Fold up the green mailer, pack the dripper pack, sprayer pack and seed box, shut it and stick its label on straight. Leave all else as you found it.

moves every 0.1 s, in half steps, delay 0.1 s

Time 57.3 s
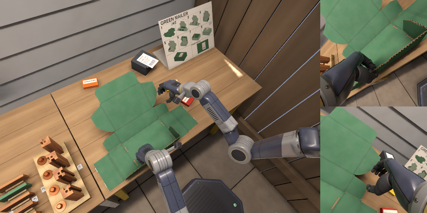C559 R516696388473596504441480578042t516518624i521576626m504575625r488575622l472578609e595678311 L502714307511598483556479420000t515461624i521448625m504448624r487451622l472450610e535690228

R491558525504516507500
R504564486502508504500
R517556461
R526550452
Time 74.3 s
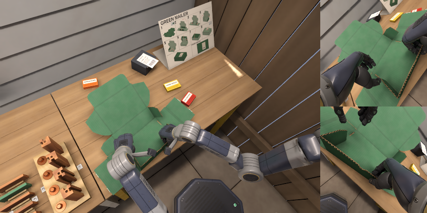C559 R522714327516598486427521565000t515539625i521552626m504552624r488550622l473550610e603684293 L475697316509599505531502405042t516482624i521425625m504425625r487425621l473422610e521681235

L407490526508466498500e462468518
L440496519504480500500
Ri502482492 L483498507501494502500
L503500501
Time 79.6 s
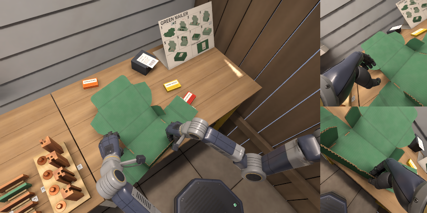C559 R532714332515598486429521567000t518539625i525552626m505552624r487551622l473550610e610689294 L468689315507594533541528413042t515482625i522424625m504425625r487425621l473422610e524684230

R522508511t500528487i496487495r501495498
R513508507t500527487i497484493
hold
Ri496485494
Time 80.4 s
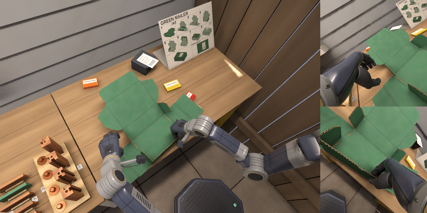C559 R535714334515598485430521568000t516540624i521553626m504553624r487551622l473550610e612689294 L468689315507594533541528413042t515482625i522424625m504425625r487425621l473422610e524684230

L507500496501498502500t500504499i500496500m500495500r500495500l500496500
L534506466501482511500t500508499i500492500m500491500r500491500l500494500
L562512434501466522500t500508500l500494500
R509506500500502500500i497485493 L576510422500460525500l500495500
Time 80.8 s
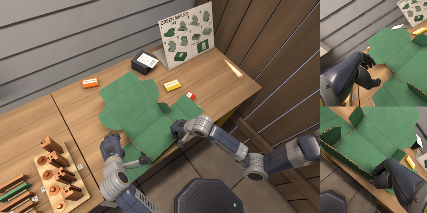C559 R535714334515598485430522568000t516539625i522552626m504552624r487551622l473550610e612689294 L472690310499594534547531417053t515487624i522419625m504419625r487418621l472417610e539691227

L574510423502460524500
Ri498483492r502494497 L556522431504460525500
Rt500527488i501480491 L534538438507458526500
R500500504495502496500i499482492 L516556441511458524500e668464515
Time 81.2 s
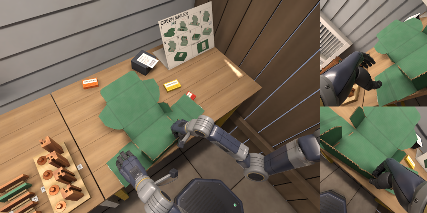C559 R536714334515598485430521568000t516539625i524552626m504552624r487551622l473550610e612689294 L484694294471590533563544436059t515490624i522417625m504416625r487416621l472414610e579693226

R494486506489502488500t498528487i495488496r501496498 L500570445516456525500
R491472512484502484500i497485493 L493576458514462522500
R489466513483500482500i498483492 L495576473508478514500
R490470510483500482500 L493560488504490507500
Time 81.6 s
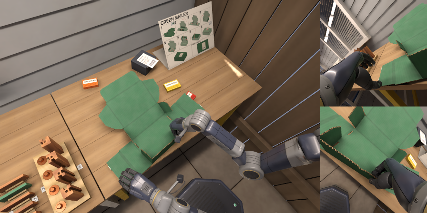C559 R535710335524594476433534566000t515540625i521553626m504553624r488551622l473550610e600683297 L483709283448580529570560461059t515490624i522417625m504416625r487416621l472414610e598687226

R490472508485500485500i497484493 L488532500
R496480505490500490500i493491497 L478512510
Rt499528487i494488495 L463502520
R503498501i498483492 L451498527
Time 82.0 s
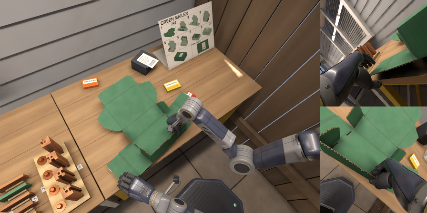C559 R533705337533589468437546562000t515540624i522553626m504553624r488552622l473550610e593678300 L478716284446579529570562463059t515490624i522417625m504416625r487416621l472414610e593689227

L446498527
R504508498505500504500 L460498519
R510522492510500510500t503527488i502480491 L484498509
R514530488515500515500 L501498502
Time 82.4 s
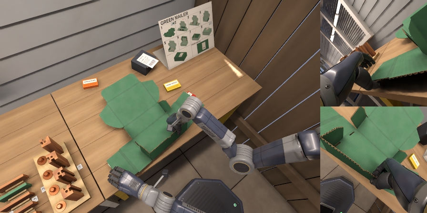C559 R533706337531590470436543563000t512540624i517553626m504553624r488551622l473550610e597681298 L468716289446579529570561463059t515490624i522417625m504416625r487416621l472414610e584692231

R516532487516500516500 Lt500499500
R515534490515500515500
R513534491515500515500t503527488i500481492
R511526492511500512500 L505480504500504500500
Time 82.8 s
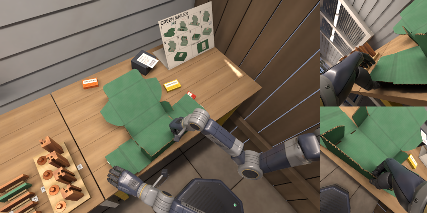C559 R535714335519596481431527568000t513540624i520553626m504553624r488550621l473550610e610688295 L469715290446579529570562463059t515490624i522417625m504416625r487416621l472414610e584692231

R508518493505500504500 L513444511500514500500t500499500
Rt504527488i500480491r500498499 L519424519500524500500
Rt505529486i501483492m500496498 L527422529500530500500t500498500
L535428538500534500500
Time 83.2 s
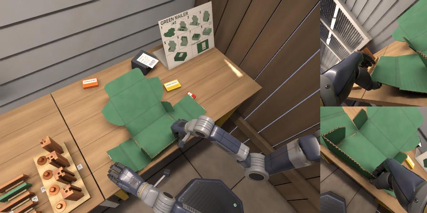C559 R536714334514598486430520569000t514539625i521552626m504552623r488549621l473550610e612689295 L472703293450579536564562455060t515491624i522417625m504416625r487416621l472414610e581693227

L543436545500532500500
L549444548500530500500t500497500
L554454553500530500500
L546468546500524500500t501497500
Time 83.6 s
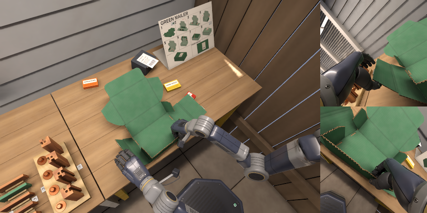C559 R536714334514598486430520569000t514539624i521552626m504551623r488549621l473550610e612689295 L482690303459579547551562440059t514491624i522417625m504416625r487416621l472414610e576694226

L526486527
L496506497
L462526464
L442538445498496496500
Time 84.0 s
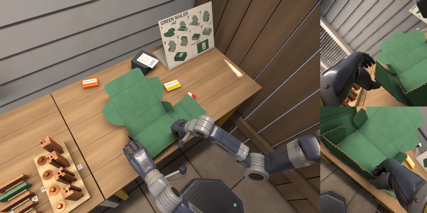C559 R536714334514598486430520569000t514539624i521552626m504551623r488549621l473550610e612689295 L486689306463579550546562437057t514489624i522417625m504416625r487416621l472414610e575694226

L442542443495492496500t502499500
L445518450487490489500
L448476460473490476500t501500500
L459460467471492477500t500501500e388498483
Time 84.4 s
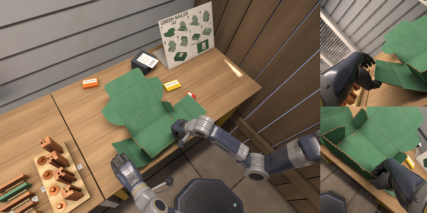C559 R536714334514598486430520569000t514539624i521552626m504551623r488549621l473550610e612689295 L473694295466584542554553435057t516488624i522417625m504416625r487416621l472414610e563695226

L481476483484494488500t499502500
L497494495
hold
hold
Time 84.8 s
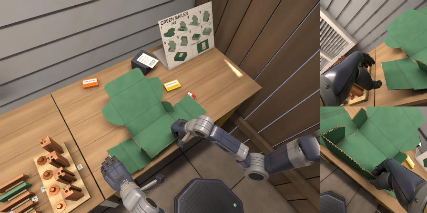C559 R536714334514598486430520569000t514539624i521552626m504551623r488549621l473550610e612689295 L469690291472591531560542432058t515490624i522417625m504416625r487416621l472414610e555694224

Lt500502500i500497500
Lt500512500i500485498m500492499r500497500l500500499
Lt500529495i499473493m500479496r500485498l500494498
Lt498537488i499465487m500462488r500471493l498480491
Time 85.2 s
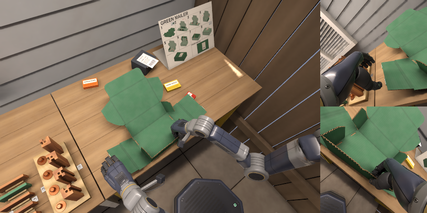C559 R536714334514598486430520569000t514539624i521552626m504551623r488549621l473550610e612689295 L469690291472591531560542432084t515503624i521402623m504407624r487411621l472412609e555694224

Lt498532484i500470485m500465486r500463486l498471484
Lt499518487i500481488r500473488l499473481
Lt501508492m500489493
Li500497498r500492495l500492492
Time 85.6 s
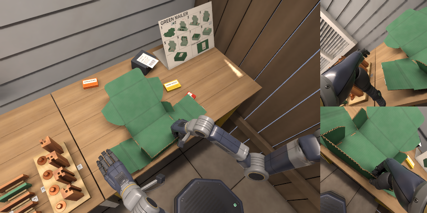C559 R536714334514598486430520569000t514539624i521552626m504551623r488549621l473550610e612689295 L469690291472591531560542432096t514535608i521371607m504372610r487374608l471380590e555695224

Ll499495494
L507500521500496491500t501493506i500508507m500509508r500508507l501504504
L516500559500488475500t500488510i500512510m500512510r500512510l501505505
L522500586500482463500t500490508i500507506m500506505r500506504l501503503
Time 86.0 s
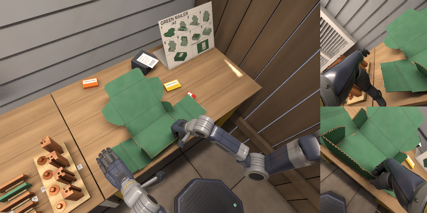C559 R536714334514598486430520569000t514539624i521552626m504551623r488549621l473550610e612689295 L471690297479593530566536434096t515530612i521377613m504377615r487378612l472383592e550694225

L523500592499480462500t500496503i500502501m500500499r500503502l500502501
L525500591499478460500t500504497i500503502m500503502r500502501l500501501
L527500590500478459500t500502498l500501501
L525500591501480461500t500500499
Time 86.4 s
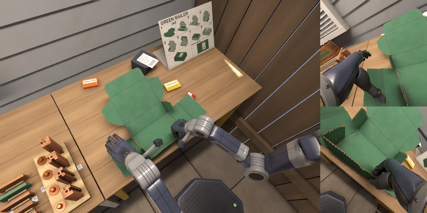C559 R536714334514598486430520569000t514539624i521552626m504551623r488549621l473550610e612689295 L478691317504596528583512446096t515528613i521382616m504381618r487381614l472386595e532688233

L525500591499480462500t500498501
L524500582500482463500t500498501
L521500568502484470500t501497502i500502501m500501500
L513500545500488479500t501490505i500507503m500504501
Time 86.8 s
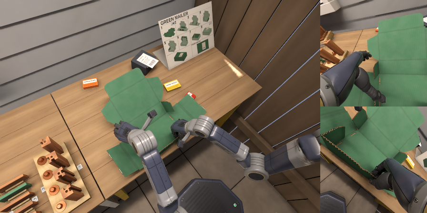C559 R536714334514598486430520569000t514539624i521552626m504551623r488549621l473550610e612689295 L484691335526592529590488458096t515525615i521383617m504383619r487382614l472386595e523680247

L506500519t500500501i501500500m501500500
Lt500501500i500498499m500499500
hold
hold
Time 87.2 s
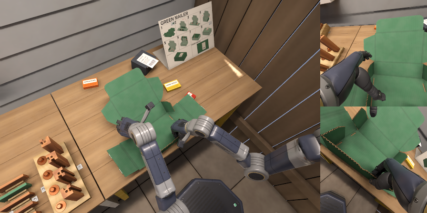C559 R536714334514598486430520569000t514539624i521552626m504551623r488549621l473550610e612689295 L485691338529591530590485460096t515523617i521384618m504383619r487382614l472386595e522679249

hold
hold
L497500499
hold
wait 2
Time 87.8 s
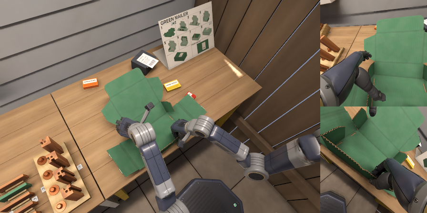C559 R536714334514598486430520569000t514539624i521552626m504551623r488549621l473550610e612689295 L484691338529591530590485460096t515523617i521384617m504383619r487382614l472386595e522679249

L504520498e501506490
L504538495
L506546494
L506544494
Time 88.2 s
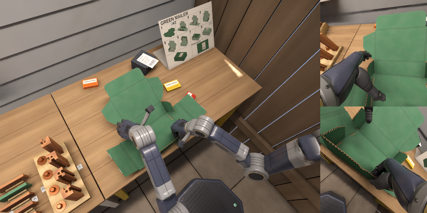C559 R536714334514598486430520569000t514539624i521552626m504551623r488549621l473550610e612690295 L485698337529591530590485460096t515523617i521383617m504383619r487382614l472386595e524682246

L507534492
L509524488502500499500
L514514483506502499500
L516506480508504498500
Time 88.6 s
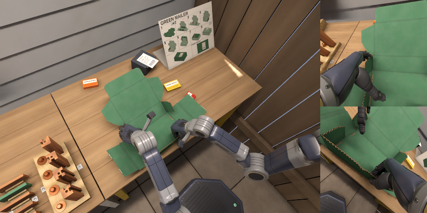C559 R536714334514598486430520569000t514539624i521552626m504551623r488549621l473550610e612690295 L487703334529590531590485459096t515523617i521383617m504383619r487382614l472386595e529685243

L519502476511504499500
L520500473512506498500
L520500473513508495500
L520500473512508493500i499501501
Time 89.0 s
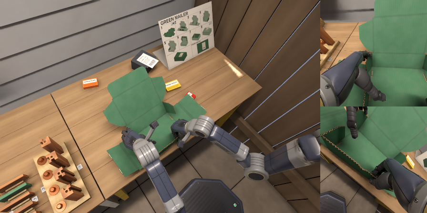C559 R536714334514598486430520569000t514539624i521552626m504551623r488549621l473550610e612690295 L491703329532587538588488454096t515523617i522382617m504382618r487382614l472386595e535689237

L519502476511508494500
L519502476506508494500
L518504474506508494500i498501501
L518506474506508494500i498501500m501502500
